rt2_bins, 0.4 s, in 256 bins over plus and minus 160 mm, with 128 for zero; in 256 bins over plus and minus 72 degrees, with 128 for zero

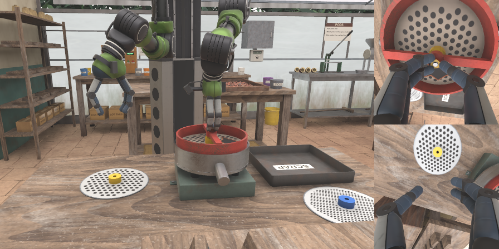R 274 -491 1032, 0 0 -100, 4 100 0, 50, tips 0 -34 146, 12 33 147, -12 33 147. L 401 -227 969, 7 -3 -100, -86 51 -8, 7, tips 0 13 144, 12 -12 146, -12 -11 146. Base. Camera 1016 -774 1189, -78 57 -26, 59 81 0

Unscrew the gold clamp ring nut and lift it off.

0 128 128 128 128 128 128 154 128 128 128 128 128 128 128 128 128 128 127 128 128 128 219 255 128 128 128 128 128 128 128 128 128 128 128 128
